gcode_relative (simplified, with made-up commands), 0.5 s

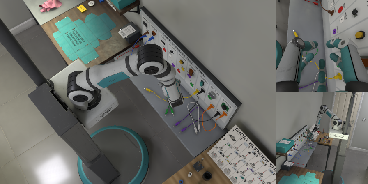R 515 -113 250, 44 61 -66, 65 -72 -24, 44, tips 0 -30 146, 29 -10 146, 17 24 147, -18 24 147, -29 -9 147. Base. Camera -69 -649 1692, 25 38 -89, 75 -66 -7

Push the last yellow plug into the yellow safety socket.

G91 G1 X-21.2 Y52.9 Z0.4 A0.1 B-0.1 C19.3 S44.0
